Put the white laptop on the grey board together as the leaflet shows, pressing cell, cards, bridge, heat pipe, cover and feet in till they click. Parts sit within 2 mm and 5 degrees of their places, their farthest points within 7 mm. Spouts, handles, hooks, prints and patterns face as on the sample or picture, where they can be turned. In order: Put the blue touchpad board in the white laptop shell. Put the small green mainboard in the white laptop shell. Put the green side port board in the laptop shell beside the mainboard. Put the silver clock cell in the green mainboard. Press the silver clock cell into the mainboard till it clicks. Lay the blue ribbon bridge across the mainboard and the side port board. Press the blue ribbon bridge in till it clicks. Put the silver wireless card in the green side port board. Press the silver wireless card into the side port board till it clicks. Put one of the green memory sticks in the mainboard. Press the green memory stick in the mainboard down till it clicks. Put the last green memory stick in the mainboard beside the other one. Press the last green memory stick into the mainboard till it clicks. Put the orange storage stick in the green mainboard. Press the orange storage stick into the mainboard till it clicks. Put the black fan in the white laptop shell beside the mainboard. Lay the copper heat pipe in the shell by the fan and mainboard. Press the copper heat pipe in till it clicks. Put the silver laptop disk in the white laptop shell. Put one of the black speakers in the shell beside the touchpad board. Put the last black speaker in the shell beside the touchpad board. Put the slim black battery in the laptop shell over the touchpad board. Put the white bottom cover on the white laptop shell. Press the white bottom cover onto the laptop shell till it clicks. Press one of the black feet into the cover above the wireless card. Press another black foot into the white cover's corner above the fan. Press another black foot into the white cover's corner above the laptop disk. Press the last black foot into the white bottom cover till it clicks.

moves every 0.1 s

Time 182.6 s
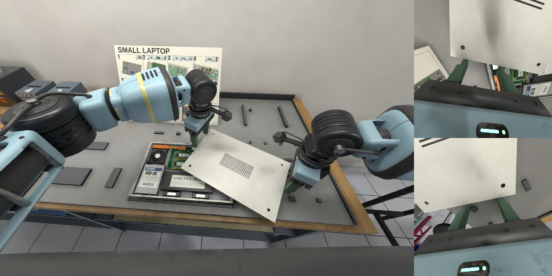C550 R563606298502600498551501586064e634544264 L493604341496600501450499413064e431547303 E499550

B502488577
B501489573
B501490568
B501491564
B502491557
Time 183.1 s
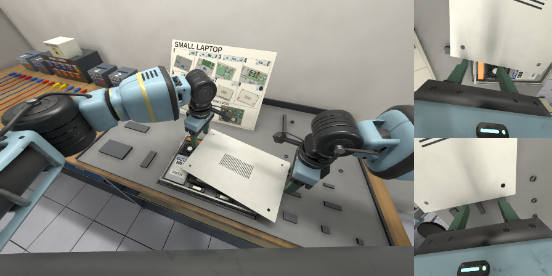C550 R563606298502600498551501586064e633544265 L493604341496600501450499413064e431547302 E499550

B501492551
B501493545
B501495538
B501496530
B500497522
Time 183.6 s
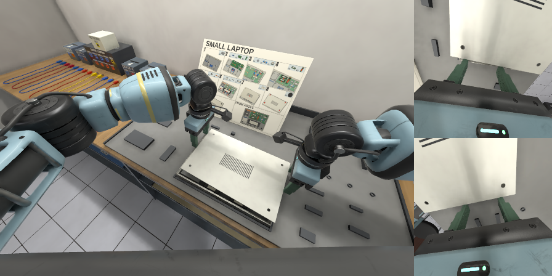C550 R563606298502600498551501586064e633544267 L493604341496600501450499413064e430547301 E499550

B500498514
hold
hold
hold
hold
R492498503 L509499494
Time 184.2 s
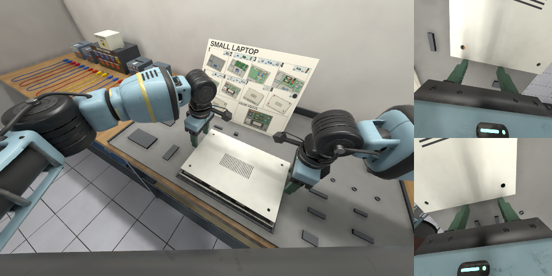C550 R563606298502600498551501586064e632544268 L493604341496600501450499413064e429547301 E499550

R492498502 L508500493
R491499501 L506501493499500497500
R491500500501500502500 L504503493499501498500
R492503500 L505505493
R494505502 L506508494
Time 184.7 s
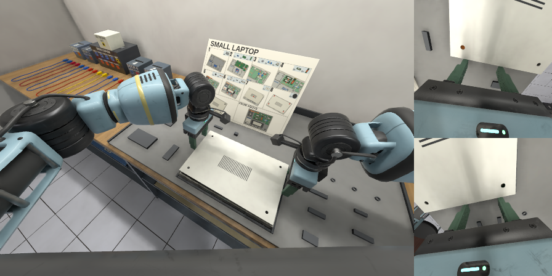C550 R562608297502600498551501586064e632544269 L492605340496600501450499413064e428548300 E499550

R495504503 L507508495
R495503503 L507507496
R495502503 L507504496
L507502496
R495500503
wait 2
R495499503 L507500495
R495498503
R496498504 L507499495499500498500
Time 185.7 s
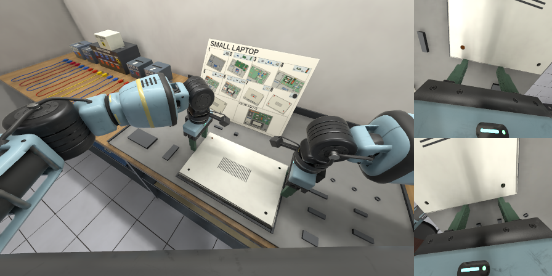C550 R562609297502600498551501586064e632545269 L491608339496600501450499413064e427549300 E499550

R496498505501499502500
hold
hold
R495498503502500503500
hold
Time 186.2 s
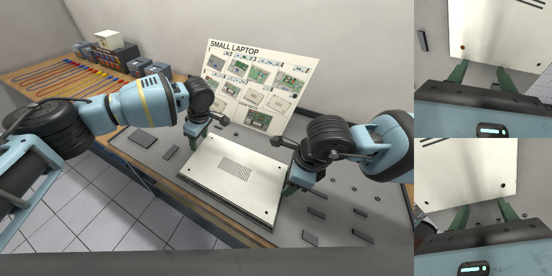C550 R562609297502600498550501587064e632545269 L491608339496600501451499413064e427549300 E499550

hold
L507500495
R495499502 L506501496
R497499502 L505501497
R498499501 L503500498
R499499501 L502500499
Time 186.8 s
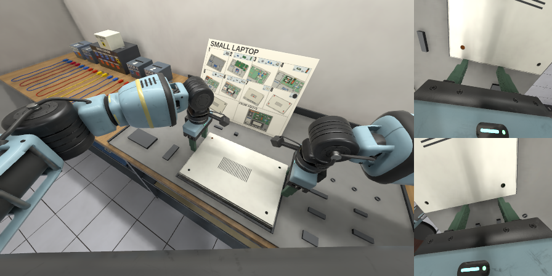C550 R562609297501600499550501587064e632545268 L491608339497600501451499413064e427550300 E499550

R500499500 L500500500
R501499499 L499500500499500499500
R501498499 L499499500
R500496500 L500496500
R497493499 L501493497
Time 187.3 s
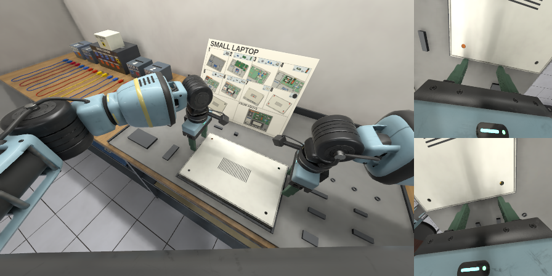C550 R562608297500600499550501587064e633545267 L491607339498600500451499413064e426550300 E499550

R488495496 L503495488
R479498494 L506498479
R474500493 L507500475
R475501493 L507501476
R484504496 L505504484
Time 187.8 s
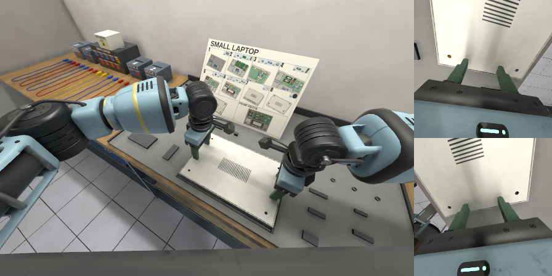C550 R551607294500600499550501587064e627546275 L495606328498600500451499413064e425550300 E499550

R494507499 L502508494
R499511500 L501511499
R500512500e499502501 L500512500e499503499
R500510500 L500511500
R500511500 L500512500
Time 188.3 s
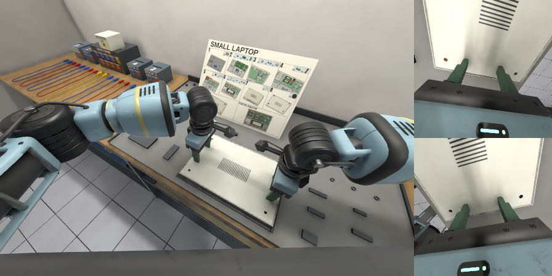C550 R551610294499600499550501587064e626547277 L495608329498600500451499413064e425551300 E499550

hold
L500513500
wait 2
R500506500 L500508500
R500500500 L500502500
R500487500 L500489500
R501474500 L499476500
R505475503500503500500 L494474498
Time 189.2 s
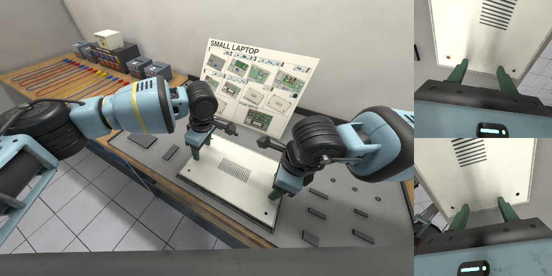C550 R550606293500600499550501587064e626544276 L495605328498600500451499413064e424548300 E499550

R511485508500507500460 L486483496
R522494518500514500500 L472490492
R533498527500520500500 L458493488e457494489
R541500534500526500500 L448494485499500499500e448494483
R546500538500529500500 L446493484
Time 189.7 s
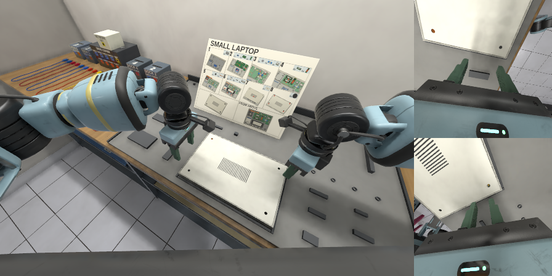C550 R564600305499600499574501568024e632542268 L477597322499600500451499413064e406545295 E499550

R547501539500529500500 L455494486
R548502539501530499500e507497489 L466497490
R548501539501530499500e504496494 L480498494
R548501539501530500500 L491499498500500500500
R548502539500530500500
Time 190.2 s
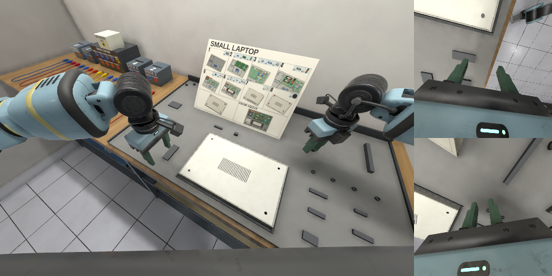C550 R590601327499600500598501518024e635541264 L461595317499600500451499413064e392544287 E499550

R548500540500530500500
R547501540501530499500
R546502538501529499500
R540503534501526500500
R533505529501522500500
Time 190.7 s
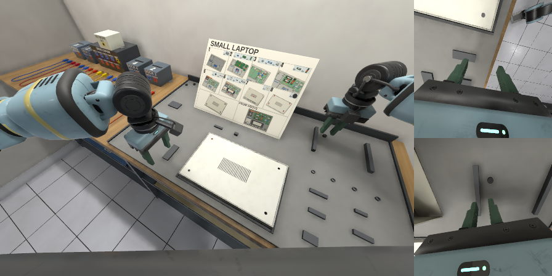C550 R615602347499600500593501464024e630542271 L461595318499600500451499413064e392544287 E499550

R522508520500514499500
R511510511500507499500
R504508505501503499500
R501504502
R499501500500500500500
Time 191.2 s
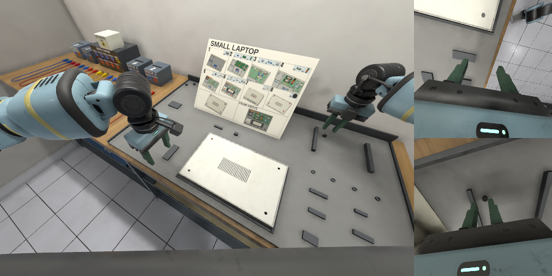C550 R622605353500600501587501451024e626544276 L461595318499600500451499413064e392544287 E499550

hold
hold
R500500499
R501501498
R502502497
R502505497
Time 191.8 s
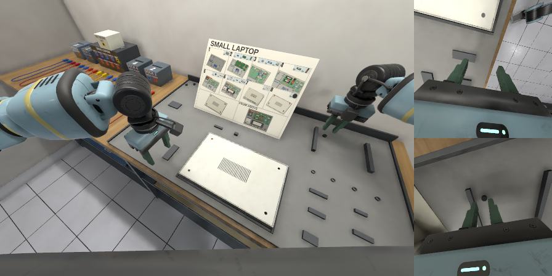C550 R622606352500600500587501451024e627544275 L461595318499600500451499413064e392544287 E499550

R501510499
R500514500
R500516500
R500514500
R500509500e499500502
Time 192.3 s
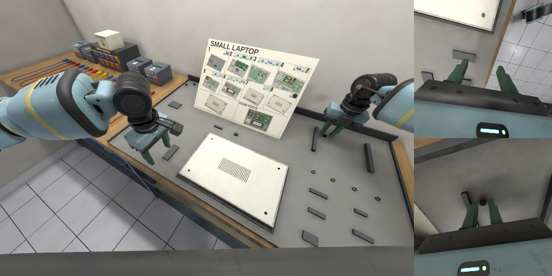C550 R622613352499600500587501451024e627547275 L461595318499600500451499413064e392544287 E499550

R500505500
hold
hold
hold
R500500500500500500476
hold
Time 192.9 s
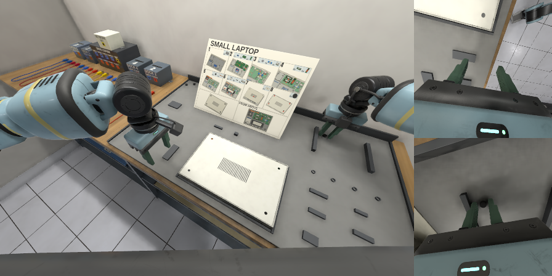C550 R622614352500600500587501451018e626546276 L461595318499600500451499413064e392544287 E499550

hold
hold
hold
hold
R500490500
R499479500
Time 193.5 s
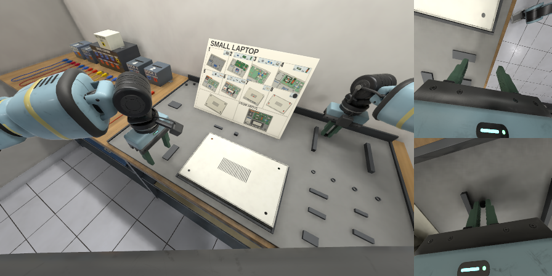C550 R622611352500600501587501451013e627546275 L461595318499600500451499413064e391544287 E499550

R495473497
R489474492
R477484484
R464494476
R453499470
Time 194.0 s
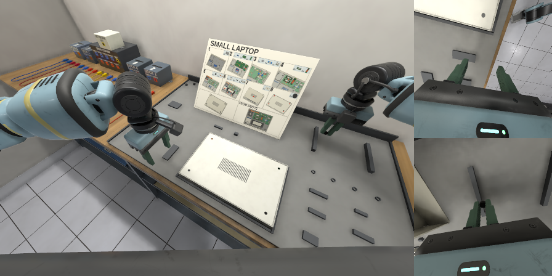C550 R610602344500600501587501451013e631542270 L461595318499600500451499413064e391544287 E499550

R447499466
R444500464
R443500464e502497497
R444500464
R444500465
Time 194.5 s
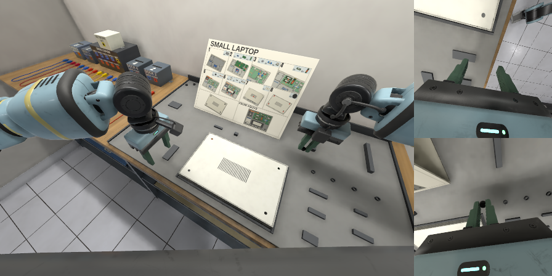C550 R580602324499600501587501451013e633542267 L461595318499600500451499413064e392544287 E499550

R447501467
R454502471
R466506478
R479510487
R490509494
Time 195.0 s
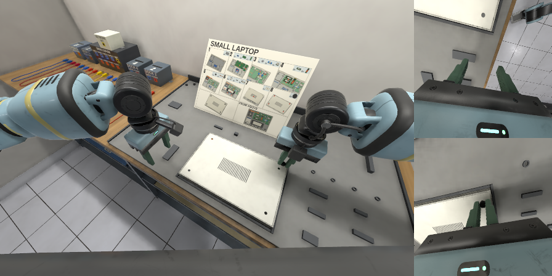C550 R562604312499600500587501451013e629544273 L461595318499600500451499413064e392544287 E499550

R497505498
R500502500
R500501500
hold
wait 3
R499501500
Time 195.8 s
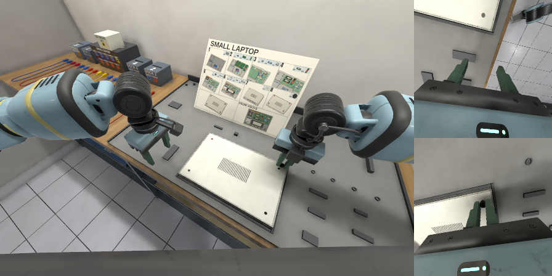C550 R561605312499600500587501451013e629545273 L461595318499600500451499413064e392544287 E499550

R498504499
R498506499e498500502
R499507499e499499501
R500507500
R500506500
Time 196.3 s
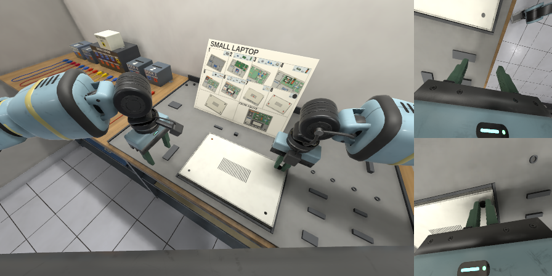C550 R560608311499600500587501451013e628545274 L461595318499600500451499413064e392544287 E499550

R500505500
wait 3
R500503500
R500505500
R500509500
R500513500
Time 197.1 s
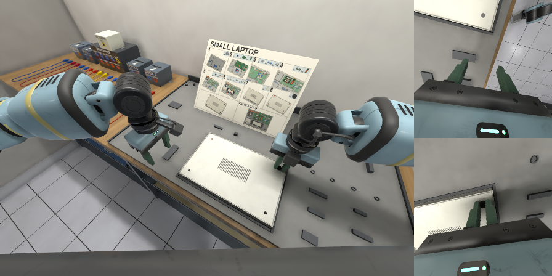C550 R561610312499600500587501451013e628546274 L461595318499600500451499413064e392544288 E499550

R500517500
R500520501
hold
hold
R500520500
hold
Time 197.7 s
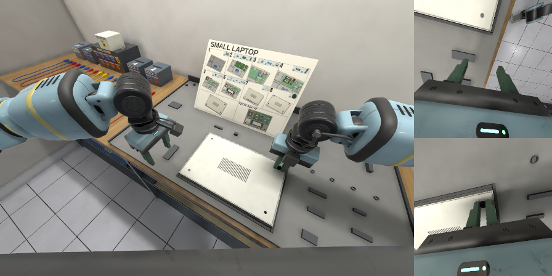C550 R561610312499600501587501451013e628546275 L461595318499600500451500413064e392545288 E499550

hold
R500516500
R500511500
R500506500
R500503500499500500510
R500502500500500500507
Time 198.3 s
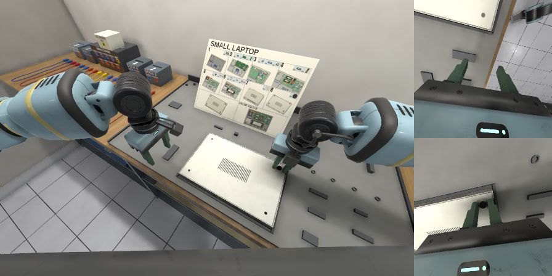C550 R561610311499600500587500451022e628546274 L461595318499600500451499413064e392544287 E499550

R499498501
R499490500
R500480500
R501476500
R501478500
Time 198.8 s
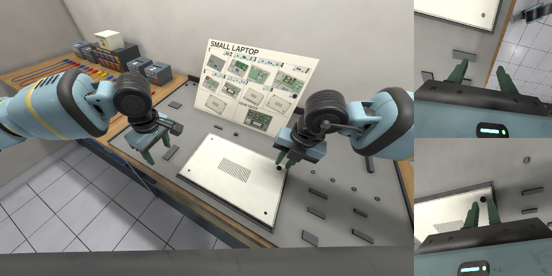C550 R561602311499600500587501451020e629544273 L461595318499600500451499413064e392544287 E499550

R500486500
hold
hold
hold
R500500500 B500501498
B500503492
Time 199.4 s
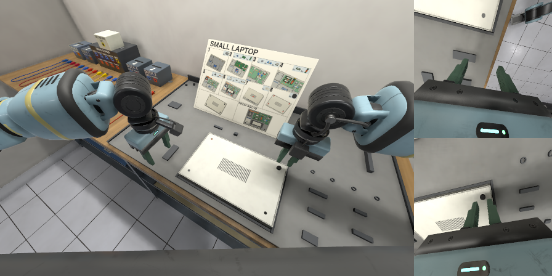C550 R561599311499600500587501451020e628542274 L461595318499600500451499413064e391544287 E499550

B500507484
B500511475
B500514467
B500517459
B500520452
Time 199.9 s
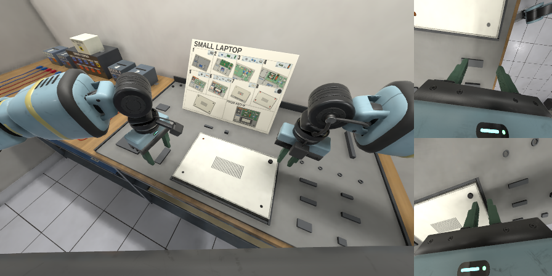C550 R561599311499600500587501451020e628542276 L461595318499600500451499413064e391544285 E499550

B500523445
B500526439
B500529434
B500530429
B501532425
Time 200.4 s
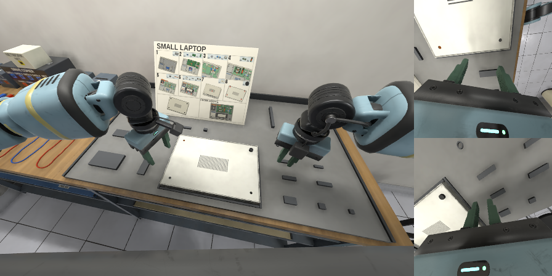C550 R561599311499600500587501451020e628542277 L461595318499600500451499413064e391544284 E499550

B501533421
B501534419
B501534418
B502535418
B502535419
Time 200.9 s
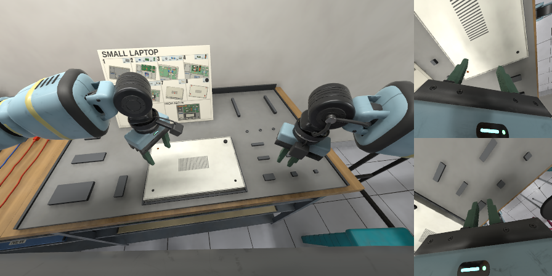C550 R561599311499600500587501451020e628542278 L461595318499600500451499413064e391544284 E499550

B501534420
B501532422
B501531425
B500530430
B500528434
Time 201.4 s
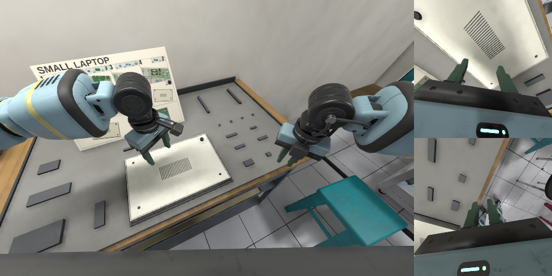C550 R561599311499600500587501451020e628542277 L461595318499600500451499413064e391544285 E499550

B500526439
B500523446
B500519453
B500516460
B500514468
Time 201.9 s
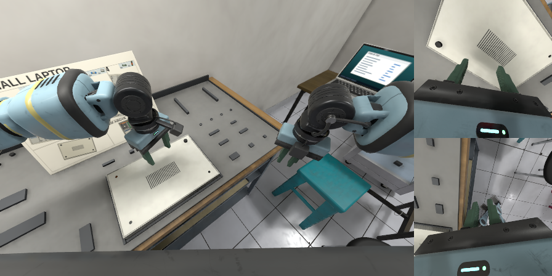C550 R561599311499600500587501451020e628542275 L461595318499600500451499413064e391544286 E499550

B500511476
B500507484
hold
hold
hold
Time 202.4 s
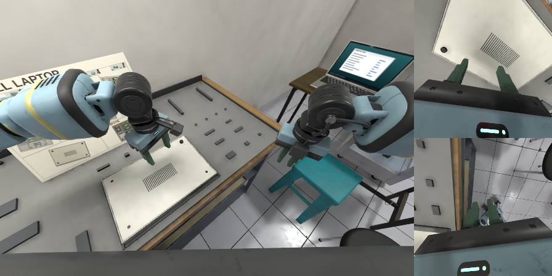C550 R561599311499600500587501451020e628542273 L461595318499600500451499413064e391544287 E499550

hold
hold
E505500
E525500
E553500
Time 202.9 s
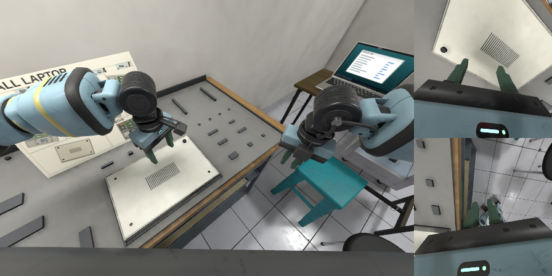C550 R565599308499600500584501446020e630542267 L466595320499600500446499416064e395544293 E502550

E576500
E579500
E559500
hold
hold
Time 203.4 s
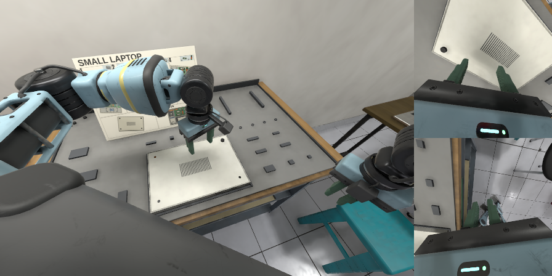C550 R585599284499600501563501422020e634542224 L495595326499600500422499437064e419544323 E520550

hold
hold
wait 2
L496500500500500500460
L490500500500500500460
L476500500501500501460
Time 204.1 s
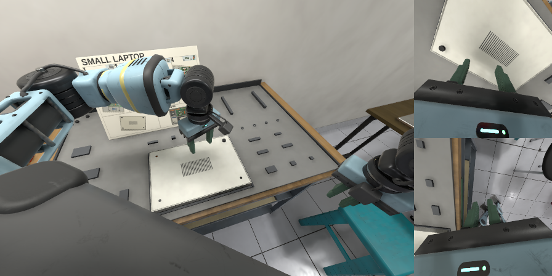C550 R585599283499600501563501422020e634542223 L494595326499600500422499437050e418544324 E521550

L461500500501499501473
L447501500501499501500
L439501501501499502500
L435501502502499502500e443494469
L434500502502499502500
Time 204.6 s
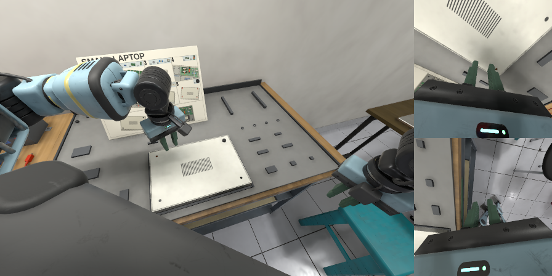C550 R585600283499600501563501422020e634542223 L465596326497600503423499436023e391544312 E521550

L434500503502499503500
L433501505502499503500
L435501507502499503500
L435501508502499503500
L435501510503498503500
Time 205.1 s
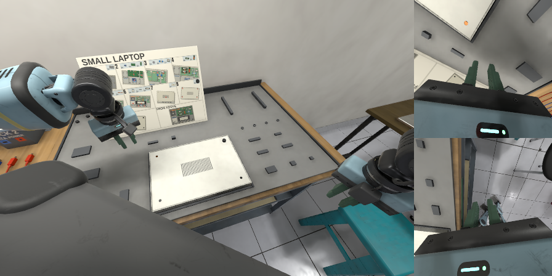C550 R585600283499600501563501422020e634542223 L429596329492599507424498435023e367541288 E521550

L435501512503498503500
L436500514503499503500
L436501517503499503500e485496466
L437501520503498504500e491499476
L438501524504498504500e494500483
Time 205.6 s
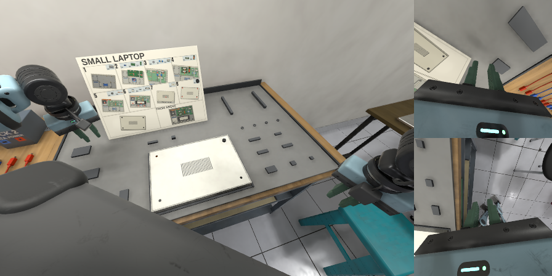C550 R585599283499600501563501422020e634542223 L398596335488599511426498433023e357539268 E521550

L441501528504498504500e498499492
L444502533504498504500e500501502
L449502541505498504500
L455502547505498505500
L465502554505498505500
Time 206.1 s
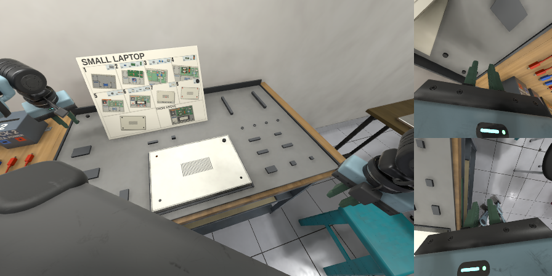C550 R585599283499600501563501422020e634542223 L364597355480596518429498429023e358539271 E521550

L476503558506498505500
L488504554506498504500
L497507544504499503500
L501509529503499502500
L503510516
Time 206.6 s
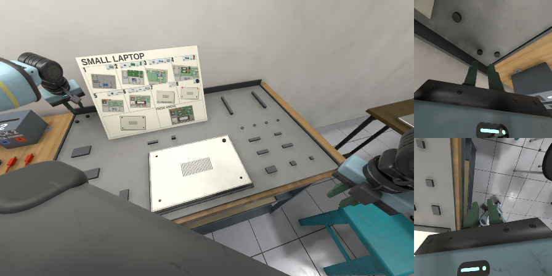C550 R585599283499600501563501422020e634542223 L356600379473593524432499427023e368543289 E521550

L503507506501500501500
L502503502
hold
hold
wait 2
L501502500
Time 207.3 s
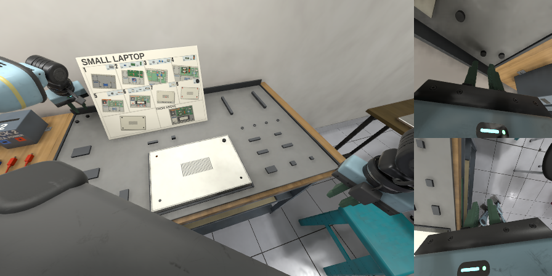C550 R585599283499600501563501422020e634542223 L357602381473593525432499427023e369543291 E521550

L502504500
L502509501
L502514501501500499500
L502517500
L501517499500500500500
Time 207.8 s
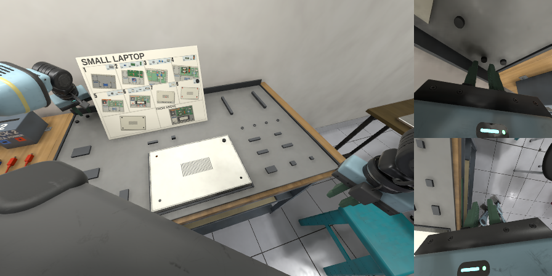C550 R585599283499600501563501422020e634542223 L358608381473593526432500427023e369545291 E521550

L500513500
L500508500
hold
hold
hold
L500500500500500500477
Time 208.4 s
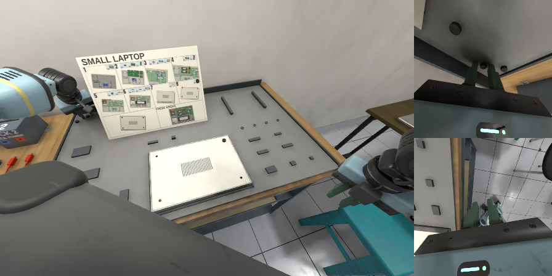C550 R585599283499600501563501422020e634542223 L358611381473593525432500427023e370546292 E521550

hold
hold
hold
hold
hold
L500490500
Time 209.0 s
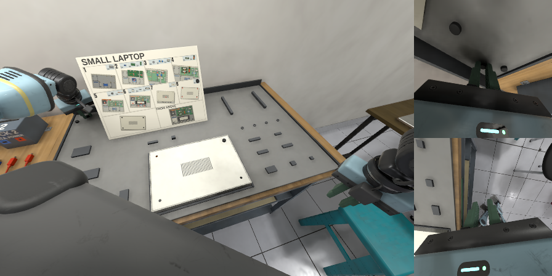C550 R585599283499600501563501422020e634542223 L358611381473593525432500427012e370546292 E521550

L500480499
L499473496
L500474490
L503483476
L510494462
